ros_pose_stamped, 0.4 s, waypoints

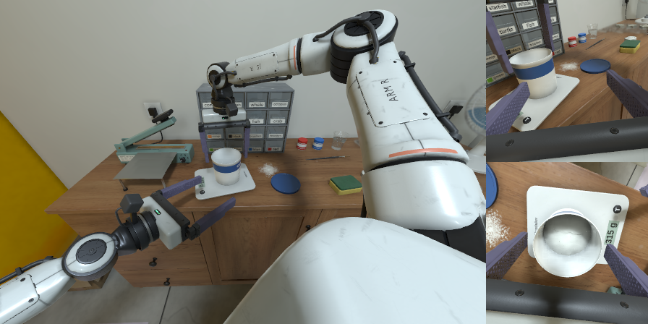R 512 -378 920, 2 -1 -100, 56 83 0, 128. L 416 -241 911, 7 -98 -18, -100 -7 0, 128. Camera 131 -64 1240, 56 -59 -58, -72 -69 0
right_pose: {position: {x: 0.5120, y: -0.3780, z: 0.9201}, orientation: {x: 0.291, y: 0.957, z: -0.001, w: 0.011}}
right_gripper: {position: 0.1277}
left_pose: {position: {x: 0.4161, y: -0.2406, z: 0.9109}, orientation: {x: 0.563, y: -0.523, z: 0.468, w: 0.436}}
left_gripper: {position: 0.1280}

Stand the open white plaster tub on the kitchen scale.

right_pose: {position: {x: 0.5029, y: -0.3705, z: 0.9629}, orientation: {x: 0.286, y: 0.958, z: -0.003, w: 0.010}}
left_pose: {position: {x: 0.4162, y: -0.2405, z: 0.9109}, orientation: {x: 0.562, y: -0.525, z: 0.468, w: 0.436}}
